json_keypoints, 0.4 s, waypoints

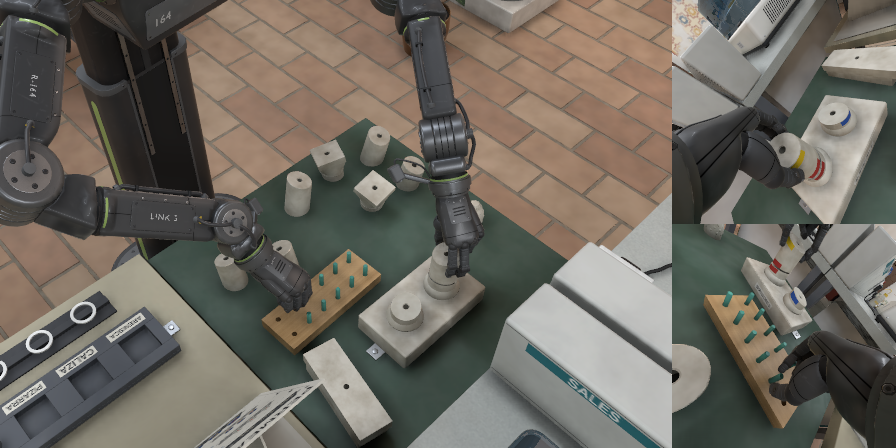R 497 -177 46, 0 0 -100, 95 32 0, 8, tips 13 24 104, 13 54 105, 5 36 62, -9 34 56, -18 33 50. L 669 13 118, 1 -1 -100, -85 52 -1, 41, tips 13 -11 104, 20 -65 106, 6 -65 105, -8 -35 47, -18 -35 43. Base. Camera 998 -637 1067, -42 48 -77, 76 66 0
{"right": {"points": [497.1, -177.0, 166.1, 484.0, -181.9, 46.1, 510.5, -172.8, 46.1], "thumb": [12.6, 24.5, 104.2], "index": [13.0, 54.0, 105.2], "middle": [5.5, 36.1, 61.7], "ring": [-8.7, 34.1, 55.7], "little": [-17.7, 33.1, 49.8]}, "left": {"points": [668.2, 14.3, 238.5, 642.9, 28.9, 118.1, 695.0, -3.1, 118.8], "thumb": [13.4, -11.4, 104.4], "index": [20.4, -65.2, 105.6], "middle": [5.5, -65.0, 105.3], "ring": [-8.0, -35.2, 46.9], "little": [-18.5, -35.1, 42.8]}, "base": [0.0, 0.0, 0.000]}

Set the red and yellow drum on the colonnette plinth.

{"right": {"points": [497.3, -177.7, 166.3, 484.3, -182.0, 46.3, 510.2, -173.0, 46.3], "thumb": [12.7, 24.3, 104.3], "index": [12.9, 53.1, 105.2], "middle": [5.5, 36.1, 61.2], "little": [-17.4, 33.1, 49.9]}, "left": {"points": [669.2, 12.8, 234.7, 649.1, 24.6, 114.7, 688.9, 0.3, 114.7], "thumb": [14.0, -32.0, 100.5], "index": [18.7, -54.1, 103.6], "middle": [5.2, -54.0, 102.4], "ring": [-8.1, -35.3, 46.7], "little": [-18.0, -34.2, 42.7]}, "base": [0.2, 0.4, 0.000]}
